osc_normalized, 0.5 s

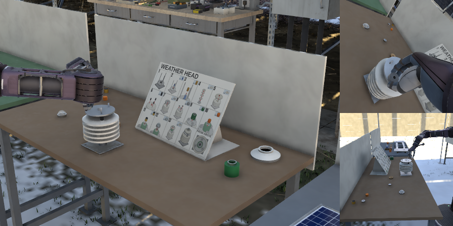R 523 -178 186, 2 4 -100, 96 29 3, 19, tips 13 24 105, 20 56 105, 5 56 105, -9 36 47, -18 35 43. Base. Camera -741 -1252 791, 81 46 -36, 49 -87 -1

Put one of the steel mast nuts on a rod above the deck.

[0.281, 0.181, 0.005, 0.042, 0.025, 0.038, 0.90, 0.000, 0.000, 0.000, 0.000, 0.000, 0.000, 0.000, 0.000, 0.000, 0.000, 0.000, 0.000, 0.000, 0.000, 0.000, 0.000, 0.000, 0.000]
